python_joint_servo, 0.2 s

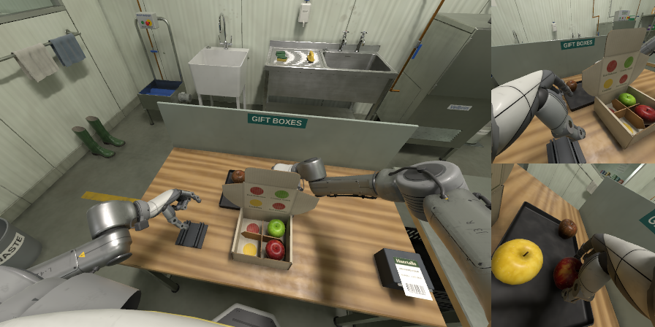R joints 69 26 -114 63 16 8 64, 691 14 62, 12 10 -99, 34 93 13, 43, tips 12 10 134, 17 91 135, 7 47 76, -11 43 68. L joints -26 60 -19 141 22 -31 61, 389 270 206, 12 -55 -83, -99 2 -15, 51, tips 11 -5 134, 17 -98 136, 7 -47 80, -11 -43 71. Torso joints 880. Camera 133 21 779, 66 16 -73, 24 -97 0
right.servo_j([1.212, 0.451, -1.992, 1.104, 0.272, 0.140, 1.121])
right.gripper.move(0.043)
right.move_thumb(0.012, 0.010, 0.134)
right.move_index(0.017, 0.091, 0.135)
right.move_middle(0.007, 0.047, 0.076)
right.move_ring(-0.011, 0.043, 0.068)
left.servo_j([-0.458, 1.046, -0.327, 2.458, 0.387, -0.549, 1.056])
left.gripper.move(0.051)
left.move_thumb(0.011, -0.005, 0.134)
left.move_index(0.017, -0.098, 0.136)
left.move_middle(0.007, -0.047, 0.080)
left.move_ring(-0.011, -0.043, 0.071)
torso.move(0.880)

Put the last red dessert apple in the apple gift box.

right.servo_j([1.267, 0.514, -1.999, 1.200, 0.274, 0.147, 1.150])
right.gripper.move(0.029)
right.move_thumb(0.012, 0.025, 0.133)
right.move_index(0.017, 0.076, 0.134)
right.move_middle(0.007, 0.047, 0.074)
right.move_ring(-0.011, 0.043, 0.065)
left.servo_j([-0.459, 1.045, -0.327, 2.459, 0.386, -0.550, 1.056])
left.gripper.move(0.052)
left.move_index(0.017, -0.097, 0.136)
left.move_ring(-0.011, -0.044, 0.071)
